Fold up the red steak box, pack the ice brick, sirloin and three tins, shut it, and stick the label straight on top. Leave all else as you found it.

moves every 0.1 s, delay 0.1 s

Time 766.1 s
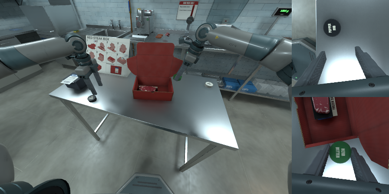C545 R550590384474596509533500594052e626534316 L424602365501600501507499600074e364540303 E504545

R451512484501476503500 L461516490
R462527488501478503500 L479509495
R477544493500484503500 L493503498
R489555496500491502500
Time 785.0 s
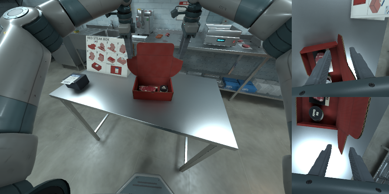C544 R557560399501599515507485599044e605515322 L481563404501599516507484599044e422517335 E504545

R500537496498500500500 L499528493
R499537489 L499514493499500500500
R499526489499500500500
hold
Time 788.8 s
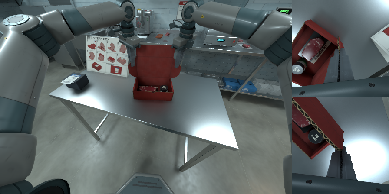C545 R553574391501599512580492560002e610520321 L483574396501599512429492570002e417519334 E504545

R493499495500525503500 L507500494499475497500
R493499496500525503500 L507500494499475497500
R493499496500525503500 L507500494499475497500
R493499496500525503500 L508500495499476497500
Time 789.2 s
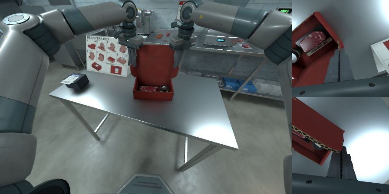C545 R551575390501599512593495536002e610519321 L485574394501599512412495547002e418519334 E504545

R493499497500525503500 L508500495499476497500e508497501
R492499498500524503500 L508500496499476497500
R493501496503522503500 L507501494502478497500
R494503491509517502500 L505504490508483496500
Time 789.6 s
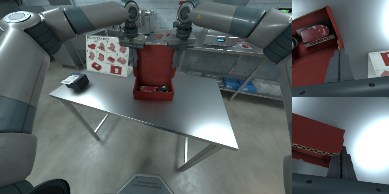C545 R549575389501599512600498505002e608518321 L488574393501599512402498519002e420517334 E504545

R495507485515511501500 L503507485514489496500
R497510481520506500500 L501510481519494497500
R497512478522503499500e528497483 L499513479522497497500
R498514478523501499500 L499515478522499497500
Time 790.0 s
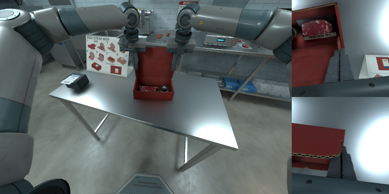C545 R547577386502597526600500493002e615517318 L489576390501596527400500506002e413516331 E504545

R498516478523501498500 L498517478522500497500
R498517480523500498500 L498518480523500498500
R498518482523500498500 L498519482523500498500
R498519483523500498500 L499521483523500497500e491514501
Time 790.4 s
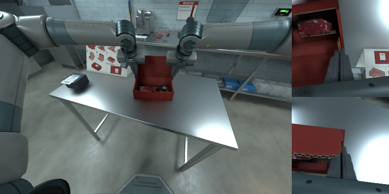C544 R547583379504584554600501492002e624519313 L489582383503584555400500505002e403519329 E504545

R498520485523500498500 L499522485523500497500
R499521486523500498500 L499522486523500498500
R499521488523500498500e494529513 L499523487523500498500
R499522490523501499500 L499524489523500498500
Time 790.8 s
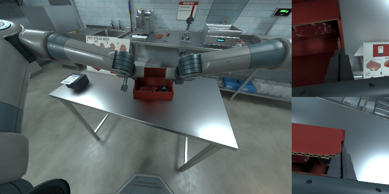C544 R547589376505568573600501493002e625524314 L488588380504568573400501505002e403523330 E504545

R498518492519501499500 L500520491519500497500
L500513494512500498500
R498504497505500500500
R499500498
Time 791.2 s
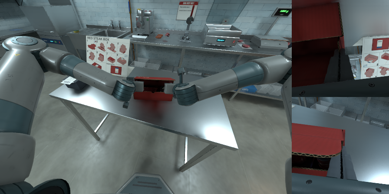C545 R546595373506549587600501492002e622534318 L488594377506549587400502505002e406534334 E504545

hold
hold
L500499499500500500500
hold
hold
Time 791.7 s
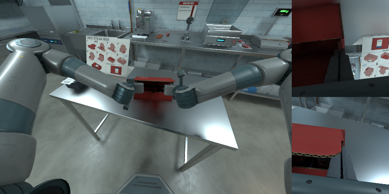C544 R546596373506548587600501493002e622535319 L488595377505548587400502505002e406534334 E504545

hold
hold
R499499499500500500540 L500499499500500500540
R499499499500500500540 L500499499500500500540
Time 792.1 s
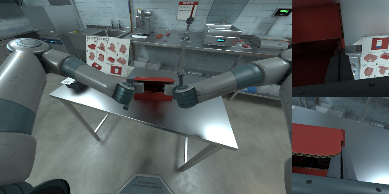C544 R546596373505548587600501493022e623535318 L488595376505548587400502505020e407534334 E504545

R499499499500500500522 L499499500500500500525
hold
R499499491499497500500 L499499492500504500500
R498497474498491500500 L498498475499510501500
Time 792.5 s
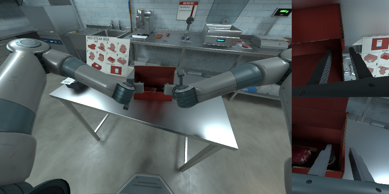C545 R546596372505549587600501494044e623535318 L488595376506548587400502506045e406535334 E504545

R505494465494490502500e528489478 L497496461496511501500e479491489
R520491470485498505500 L497493458491504501500e493483494
R533489482476506509500 L498492461486497502500e508475498
R538486492469510511500 L502493466482493503500
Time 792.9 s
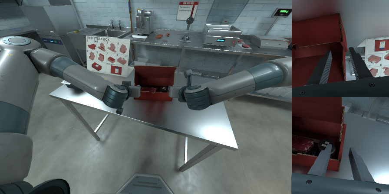C544 R551594364499560580600505497044e633529310 L488593364512555583401502512045e403530332 E504545

R534481496466510513500 L505494468480493503500
R526475497465507515500 L509494469478495503500
R518471497465505516500 L513496469477498502500
R513468498465504516500 L516497471477500502500
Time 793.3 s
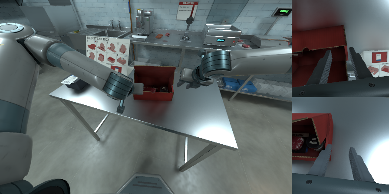C544 R561589364497583556598513485044e641522300 L489592356505571571400501506045e407524332 E504545

R511467499465503516500 L520499474477500502500e514486501
R509468499465503516500 L523501479477500502500e517489503
R507470499467503519500 L526502483476500502500
R504472500471503523500 L529504486476501502500
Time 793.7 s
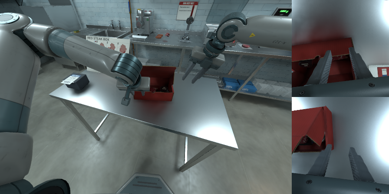C544 R565579364483596521594522474044e643519296 L496592348503586550400500506045e412519332 E504545

R502474501477505527500 L530505489477501502500
R500477503482507531500 L531505491477501501500
R499480503486509533500 L532505492477500501500
R498482504487510534500 L532505492477500501500
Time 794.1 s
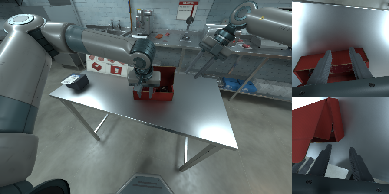C545 R565571364455589497582540460044e644524297 L506594345501597526400500506045e420519335 E504545

R497483505488510535500 L527505493481500501500
R495483506488510535500 L517503495488501501500
R492484505488510535500 L507502497494501500500
R489486504488511535500e513540490
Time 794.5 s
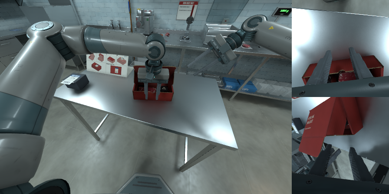C545 R564566366424565493557561445044e649535294 L514595343500600506400500507045e428524338 E504545

R485488503488511536500e512541489 L499499498
R483490502488511536500
R480492502488511536500
R478492502488511536500
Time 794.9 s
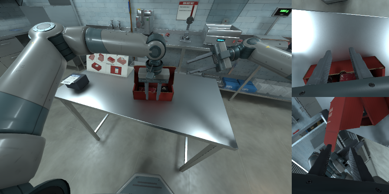C544 R559562368403525497519568429044e654552289 L514595343500600505400500507045e429524338 E504545

R480494501490509530500
R487496500493506520500
hold
hold
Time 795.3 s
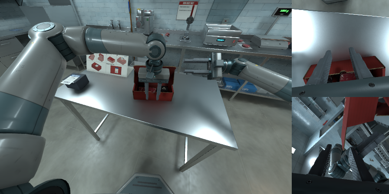C545 R554560368400499504496563422044e656562286 L514595343501600505400500507045e429524338 E504545

hold
hold
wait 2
R497499499
R496499499 L498499500
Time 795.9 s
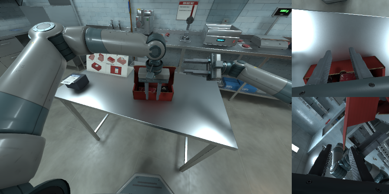C544 R554561368400498505495563422044e656563286 L514595343500600505400500507045e429524338 E504545

hold
hold
hold
hold
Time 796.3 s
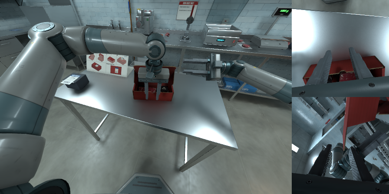C544 R554561368400498505495563422044e656563287 L514595343501600505400500507045e429524338 E504545

R497502493504500500500 L500500498500499500512
R493504489507499500500 L500500497
R482504490 L501500496
R472502494504499500500 L500499497500499500500
R464500498
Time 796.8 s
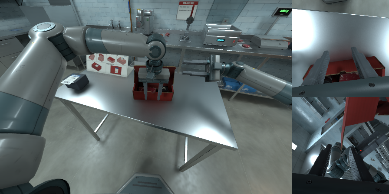C544 R551562366400497504495567426044e655565287 L514596343500600505400500506057e429524339 E504545

R463499500
R473498500
hold
R494499499
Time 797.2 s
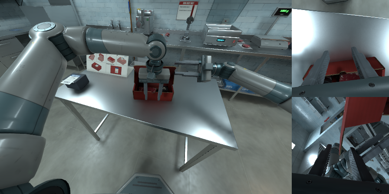C545 R541562366400497503496567426044e653565290 L514596343500600505400500506057e429524338 E504545

hold
hold
hold
R499499499500500500460
R499499499500500500460
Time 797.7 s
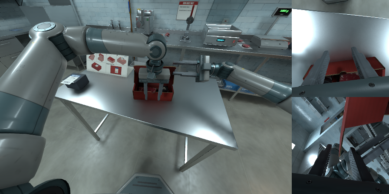C544 R540562366400497503496567426044e652565291 L514596343500600505400500506057e429524338 E504545

R499498499500500500460
R499498499500500500486
hold
hold
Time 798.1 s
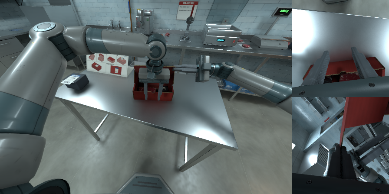C545 R540562366400497503495567426002e652565291 L514596343500600505400500506057e429524338 E504545

R499501497505500499500
R498504493512500499500
R498507490518500498500
R498509489522500498500
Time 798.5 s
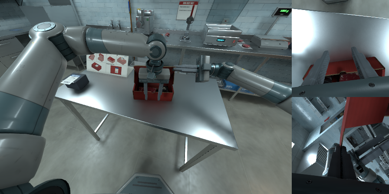C545 R540563365400497503496572431002e653567290 L514596343500600505400500506057e429524338 E504545

R498511489524500498500e501509496
R498511490525500498500e500510497
R498511491525500498500
R498512492525500498500
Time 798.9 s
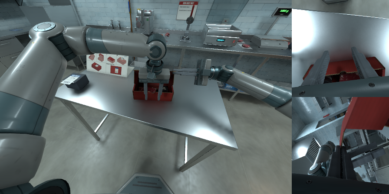C544 R540566362400498503497586449002e653569289 L514596343500600505400500506057e429524338 E504545

R498512492525500498500
R498512493525500498500
R498512493525500498500
R499512494525500498500
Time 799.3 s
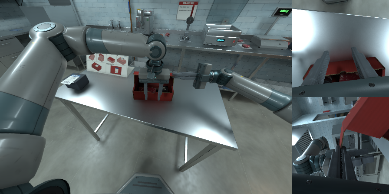C544 R539570360400499502498596474002e654574287 L514596343500600505400500506057e429524339 E504545

R498513494525500498500
R499513495525500498500
R499513496525500498500
R499513497525500498500
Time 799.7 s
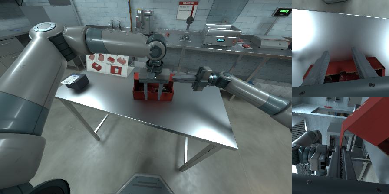C544 R539574359400499502499600500002e653578285 L514596343500600505400500506057e429524338 E504545

R499512498525500498500
R499511500525500498500
R499509501525500498500
R499509502525501498500
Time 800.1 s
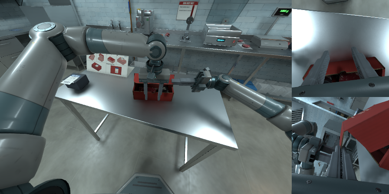C544 R539579358400501502501595531002e652584284 L514596343500600505400500506057e429524338 E504545

R499508503525501498500
R499508504525501498500
R499507505525500498500e494510503
R499507505525500498500
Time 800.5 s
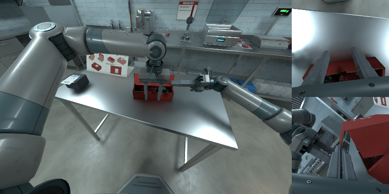C545 R539582359400502503503585552002e651587284 L514596343500600505400500506057e429524338 E504545

R499506506525500498500 L499502508
R499506506525500498500 L501505525
R499506507525500498500 L502509539e506511504
R499505507525500498500 L502510546e507512504
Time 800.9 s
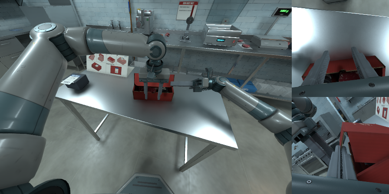C544 R540585362400502503504566575002e648591286 L515597347500600505400500506057e430526339 E504545

R499504506521500498500 L501510540
L501508528
L500507515
L500508507
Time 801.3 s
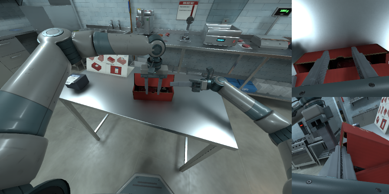C545 R540586364400503504505549587002e647593286 L515600359500600504400500506057e432529340 E504545

L499507502
hold
R498499499501500500500
hold
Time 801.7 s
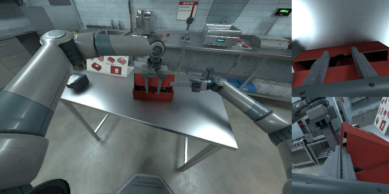C544 R540587364400503504505548587002e647593286 L515601361500600505400500506057e432530340 E504545

hold
R503498498501500500510
R510498497
R528497496
R543495498501500499500
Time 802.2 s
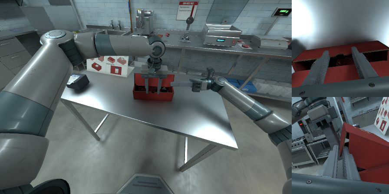C544 R541586364400503504505548588012e647593286 L516601361500600505400500506057e432530341 E504545

R543484511501500494500
R532474527502500488500
R518470541503500483500
R508474548503500481500
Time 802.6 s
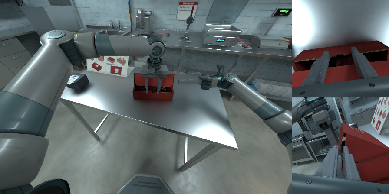C544 R554581369401510504508546589012e649585288 L515601361500600506400500506057e431530341 E504545

R497480548504500480500
R486485543504500480500
R470491529503500481500e474464539
R458497515503500483500e478471530
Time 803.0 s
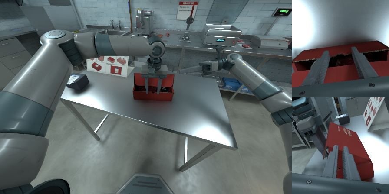C544 R554576382404528504516540590012e643575300 L515601361500600506400500506057e432530340 E504545

R455503504503500486500e483479521
R460508498502501489500
R473514492501501493500
R485518488
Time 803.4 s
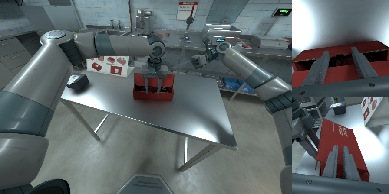C544 R540577385411545505522534591012e637567308 L516601361500600506400500506057e432530340 E504545

R494519486
R497517485
R498518485
R498520485500499499500
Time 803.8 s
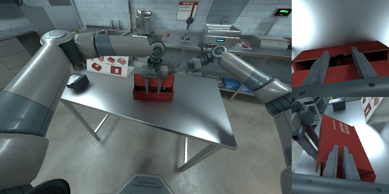C544 R538582382411546506524533591011e640570305 L516601361500600506400500506057e432530341 E504545

R498520487
R498519488
R498514491
R498508495
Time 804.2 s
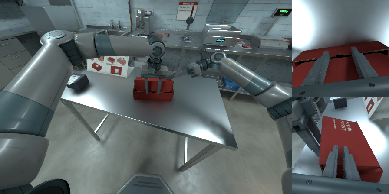C544 R538587378412546506524533592012e641572303 L516601361500600505400500506057e432530341 E504545

hold
hold
hold
hold
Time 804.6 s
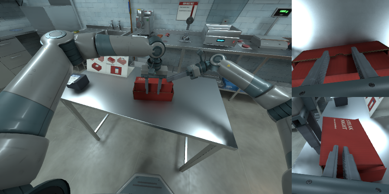C544 R538589377412547506523533592012e642573302 L516601361500600505400500506057e432530341 E504545

R499502498 L498497498
R499503498 L498488494
R499507496 L497477482
R498511494 L495467470
R498515492 L486465468
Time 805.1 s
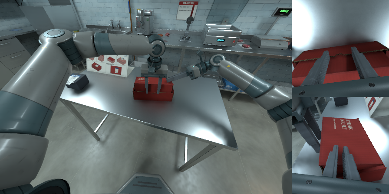C545 R538590376412546506523533592012e642574301 L515597358500600505400500506057e431526339 E504545

R498517492 L476466476
R499517494 L468469484e470483489
R499516496 L466471489e469484488
R499514497 L474480492
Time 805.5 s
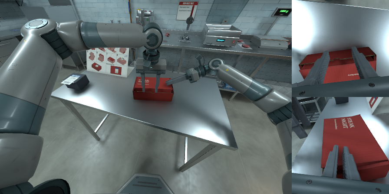C544 R537595375412546506523533592011e643577300 L508587350501600506400500506057e422520336 E504545

R499511498 L485488495
hold
hold
hold
